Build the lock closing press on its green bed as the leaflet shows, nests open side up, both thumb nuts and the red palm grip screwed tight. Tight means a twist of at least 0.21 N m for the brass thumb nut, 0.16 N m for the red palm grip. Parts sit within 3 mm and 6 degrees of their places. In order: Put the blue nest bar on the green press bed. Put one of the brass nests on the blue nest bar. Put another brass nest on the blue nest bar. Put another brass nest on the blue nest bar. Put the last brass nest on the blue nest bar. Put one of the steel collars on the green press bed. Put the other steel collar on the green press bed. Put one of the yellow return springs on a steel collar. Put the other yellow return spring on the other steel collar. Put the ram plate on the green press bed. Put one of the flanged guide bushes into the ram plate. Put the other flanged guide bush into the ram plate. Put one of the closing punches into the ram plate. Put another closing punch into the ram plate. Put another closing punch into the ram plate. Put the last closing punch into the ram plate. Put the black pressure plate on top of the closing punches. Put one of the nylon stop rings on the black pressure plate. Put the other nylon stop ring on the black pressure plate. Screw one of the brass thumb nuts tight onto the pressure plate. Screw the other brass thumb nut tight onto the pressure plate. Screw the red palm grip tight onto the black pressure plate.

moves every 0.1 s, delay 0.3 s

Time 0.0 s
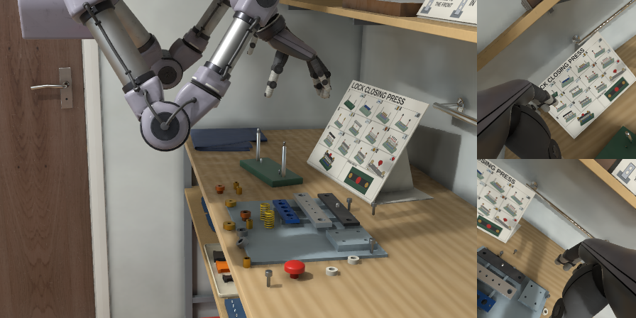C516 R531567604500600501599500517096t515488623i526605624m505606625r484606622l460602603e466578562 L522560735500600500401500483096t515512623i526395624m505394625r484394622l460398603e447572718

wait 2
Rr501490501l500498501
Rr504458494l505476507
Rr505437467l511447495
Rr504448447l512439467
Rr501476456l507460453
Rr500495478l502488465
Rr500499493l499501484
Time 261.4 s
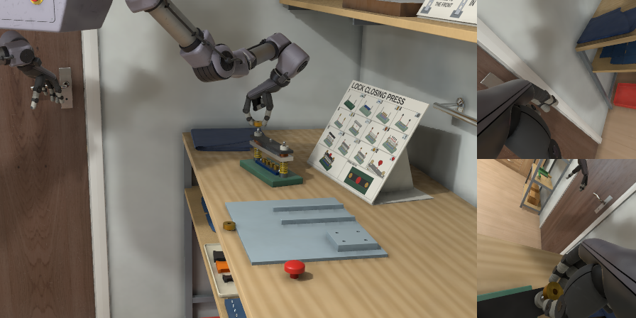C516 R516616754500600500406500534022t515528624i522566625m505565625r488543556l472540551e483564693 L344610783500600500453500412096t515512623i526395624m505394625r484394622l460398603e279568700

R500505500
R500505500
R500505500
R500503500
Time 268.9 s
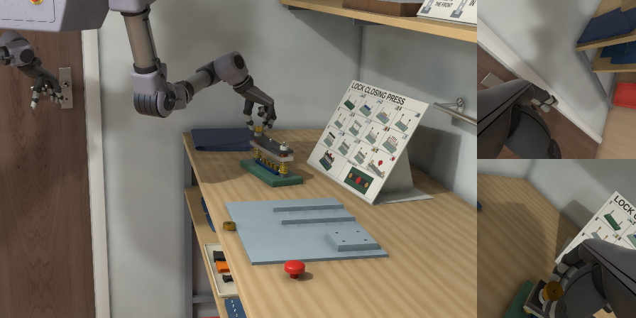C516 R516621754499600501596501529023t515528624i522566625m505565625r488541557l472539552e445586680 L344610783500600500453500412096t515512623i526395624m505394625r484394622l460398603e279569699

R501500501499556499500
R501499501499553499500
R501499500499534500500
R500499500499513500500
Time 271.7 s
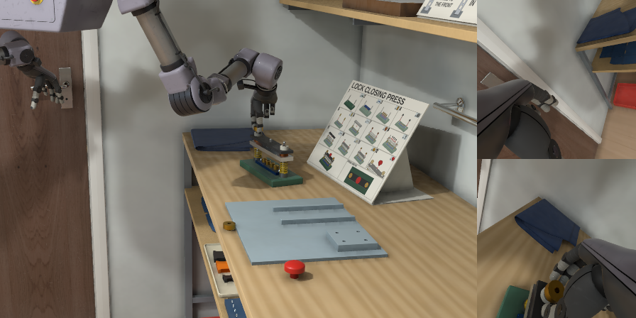C516 R516621754502600499480502598033t514523624i523571625m505571625r489540566l473537559e470582668 L344610783500600500453500412096t515512623i526395624m505394625r484394622l460398603e279568700

R501498501500449502500m500495500
R500498500500465502500t500504500i500500499m500495500
R499499500499485501500t500503501i500501500m500500499
R499500498499498500500t500501500i500497500m500498500
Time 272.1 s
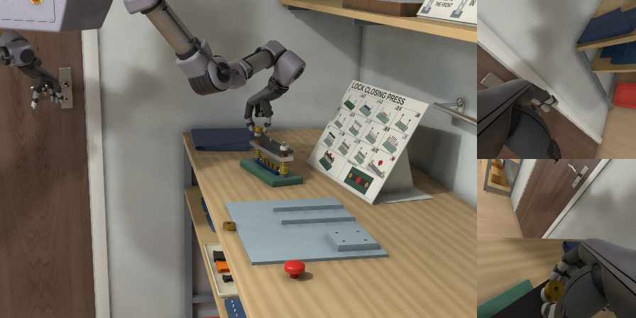C516 R516621754501600500416501555029t515525624i522569626m505568626r489540566l473537559e481571684 L344610783500600500453500412096t515512623i526395624m505394625r484394622l460398603e279569699

R499500499499506500500t500507498i499493499m500495498r500500498l500501499
R500501499499526500500t501513496i499491498m500492497r500500497l500500497
R500501499500545500500t501511497i500494499m500494498
R500500499500553500500t501512497i499493499m500494498r500500497l500500498
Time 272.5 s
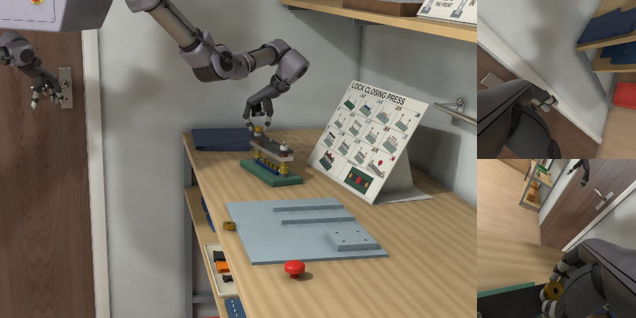C516 R516621754501600500407500537026t515526625i522568626m505567626r489540566l473537559e483565694 L344610783500600500453500412096t515512623i526395624m505394625r484394622l460398603e279569700

R499500500500555500500t502513497i499492498m500492498r500500497l500500498
R499501500501556499500t503515496i499491497m500491497l500500498
R499501500501557499500r500500497l500500498
R500500500501555499500t503516495l500501498
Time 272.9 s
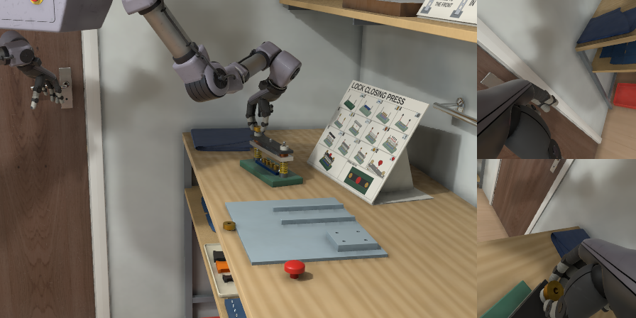C516 R516621754500600499446501584023t514528624i522566626m505566625r489540562l473538556e479575678 L344610783500600500453500412096t515512623i526395624m505394625r484394622l460398603e279568700

R500500500500557499500r500501497l500501498
R499500500500557499500
R500500501500556499500r500501498l500501498
R500500501499556499500
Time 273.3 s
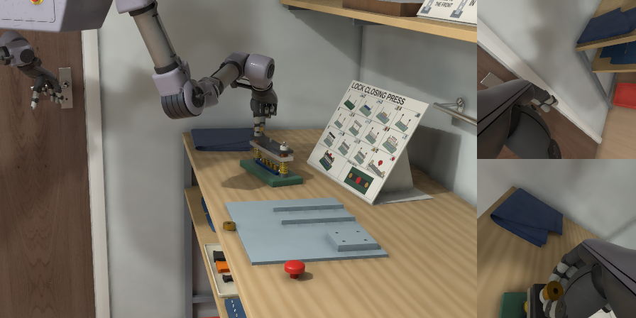C516 R516621754500600500526501597022t515528624i522566625m505565625r489540559l473538554e465584667 L344610783500600500453500412096t515512623i526395624m505394625r484394622l460398603e279568700

R500500501499557499500
R500500501499556498500r500501499l500501499
R500500501499557498500
R500499501499556499500
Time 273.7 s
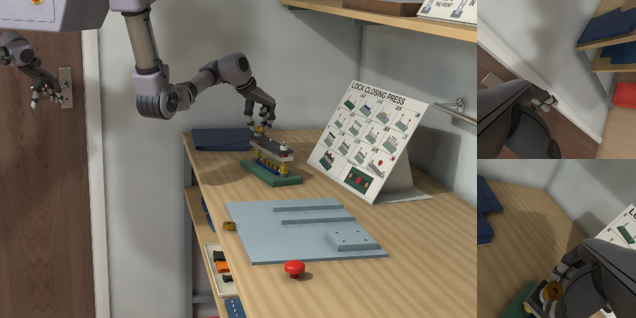C516 R516621754499600500588501547022t515528624i522566625m505565625r488541557l472539552e447587677 L344610783500600500453500412096t515512623i526395624m505394625r484394622l460398603e279569699

R500499501499556499500
R501499501499557499500
R501499501499553500500
R501498500499534500500
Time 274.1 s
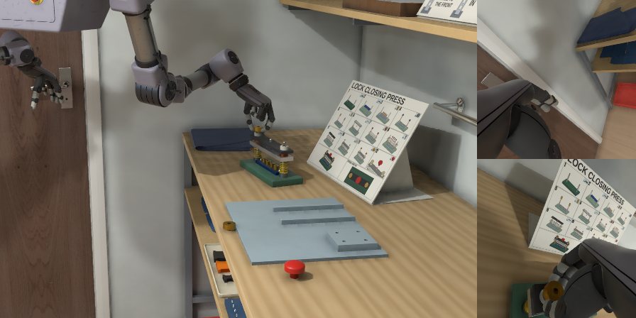C516 R516621754500600501595501468022t515528624i522565625m505565625r488542556l472540551e445581693 L344610783500600500453500412096t515512623i526395624m505394625r484394622l460398603e279569699

R500498500499513500500
hold
Rt503511497i500494499m500495498r500501499
hold
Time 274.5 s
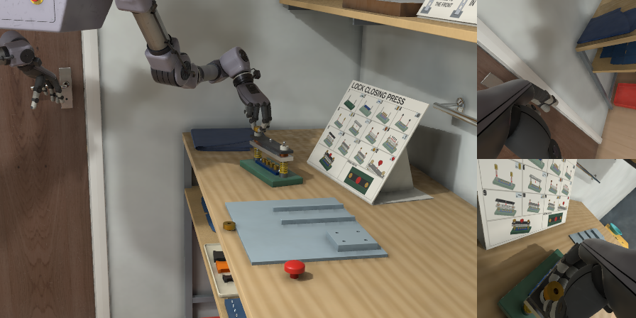C516 R516621754500600500559500420022t514528624i522565625m505565625r488542556l472540551e453570708 L344610783500600500453500412096t515512623i526395624m505394625r484394622l460398603e279569699

hold
hold
hold
hold
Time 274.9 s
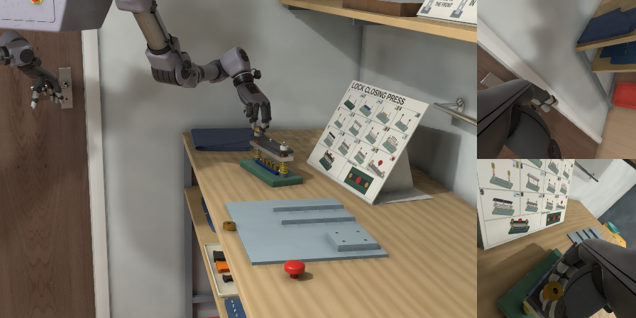C516 R516621754500600500559500419023t516528624i522566625m505565625r488543555l472540551e454569708 L344610783500600500453500412096t515512623i526395624m505394625r484394622l460398603e279568700

R501498501t501506499i500497499m500497499
R501498501500498500500t500499500i500499500m500499500
R501498500500495500500i500501500m500501500
R500499500500490500500
R500500501500473500500t500500499i500501500m500501500
R499501500500456501500t500499500i500502500m500501500
R498502499500446500500t500497500i500504500m500503499
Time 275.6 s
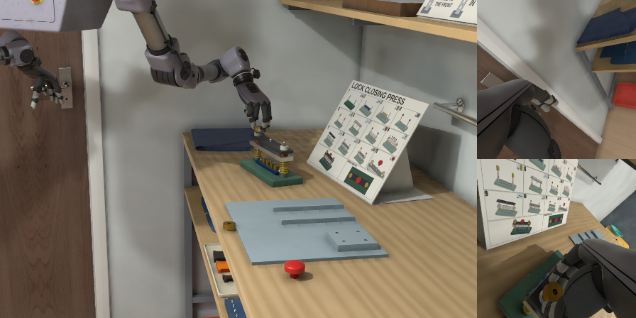C516 R516620754500600500563500423026t515526624i522567626m505566626r488543555l472540551e453570708 L344610783500600500453500412096t515512623i526395624m505394625r484394622l460398603e279568700

R499501499500445500500m500503499
R500500499500445500500t500499500i500502500
R500500499501445500500t500499500i500501500m500502500r500498504l500499503
R500501498501445500500r500499505l500499504
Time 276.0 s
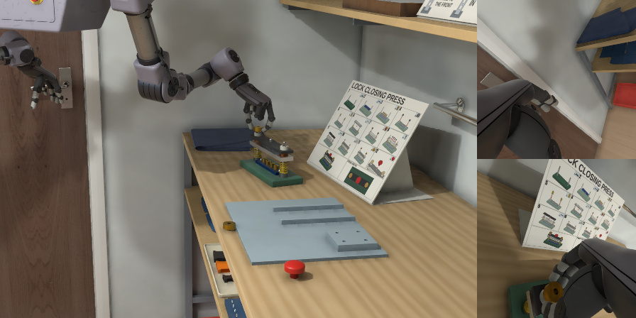C516 R516621755500600500597500475030t515524624i522570625m505569625r488543555l472540551e446579696 L344610783500600500453500412096t515512623i526395624m505394625r484394622l460398603e279568700

R500501498501444501500r500500506l500499504
R500500499501444501500r500499506l500499505
R500500500501445501500r500499505l500499504
R500500499501446501500r500498504l500499504
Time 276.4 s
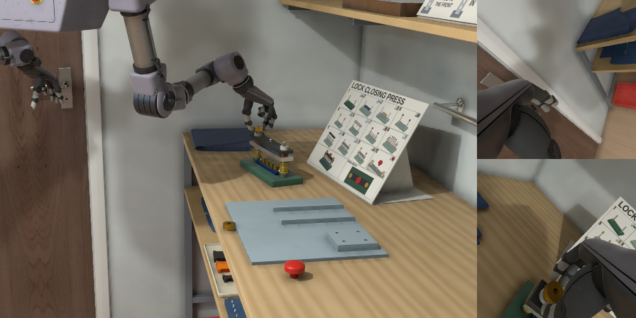C516 R515621754500600499585500553033t515523624i523571626m505571625r488542559l473539554e445586680 L344610783500600500453500412096t515512623i526395624m505394625r484394622l460398603e279568700

R500500499500446502500
R501500499500446502500
R501499500500444502500
R501499500500446502500
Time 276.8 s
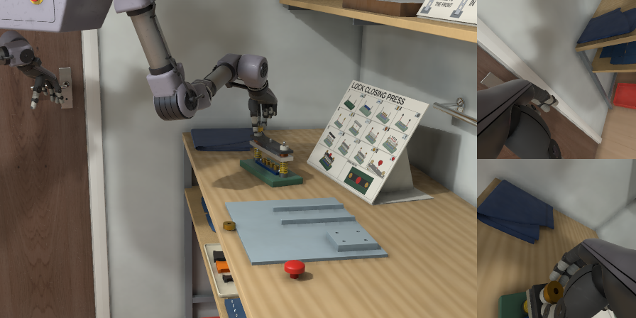C516 R515621754501600499529500596033t515523624i523571626m505571625r489541565l473538558e460586668 L344610783500600500453500412096t515512623i526395624m505394625r484394622l460398603e279568700

R501499500500445503500i500498500m500499501
R501499500500446503500t500503501i499494500m500496501
R501499500500448502500m500495500
R499499500499465501500t500504501i499494500m500494500
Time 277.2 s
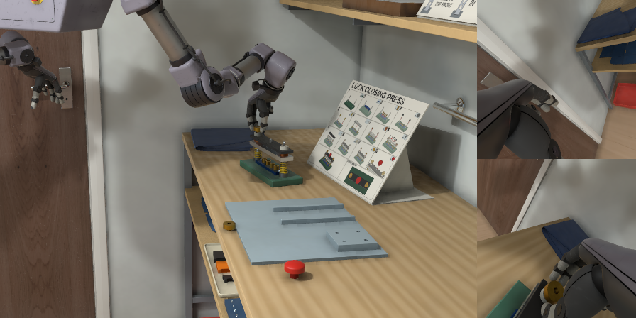C516 R516621754502600500444501583033t515523624i523571626m505571625r489540566l473538560e477577674 L344610783500600500453500412096t515512623i526395624m505394625r484394622l460398603e279568700

R499499499499485501500t500505500i500499500m500494500
R500499498499498501500t499506500m500495500
R500500499499506500500t500505499i500495499m500498499
R500501499499526500500t501511497i499491498m500495497r500500498l500500498
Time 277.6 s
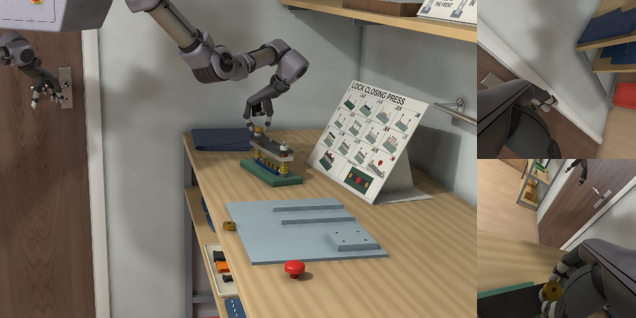C516 R516621754501600501407500536026t515526625i522567626m505566626r489540566l473538560e483565693 L344610783500600500453500412096t515512623i526395624m505394625r484394622l460398603e279569699

R499501499499545500500t502513496i499490497m500493496r500500497
R499500498500554500500t502514495i499490497l500500497
R499500499500557500500t503515495i499490497m500492497r500500497
R499500499501556500500t503517495i499489497r500500497l500500498
